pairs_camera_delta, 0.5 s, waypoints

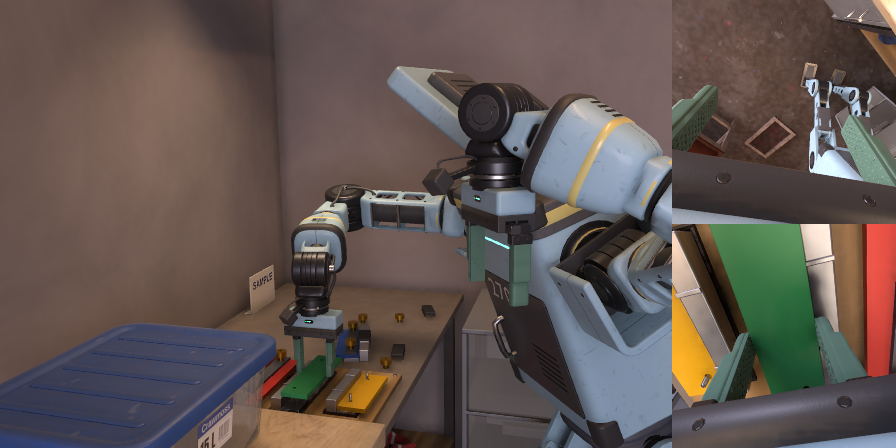R -42 294 1389, 3 98 17, -94 -3 33, 54. L 198 73 842, 4 98 17, -20 -16 97, 110. Base. Camera 589, -3 -98 -17

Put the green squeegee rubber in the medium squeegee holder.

R: position x=+1 y=+7 z=+1 rotation rx=-0.1 ry=+0.5 rz=+0.1 grip=-10 | L: position x=+0 y=+0 z=+0 rotation rx=+0.4 ry=-0.1 rz=+0.4 | base forward=+0 left=+0 turn_left=+0.0
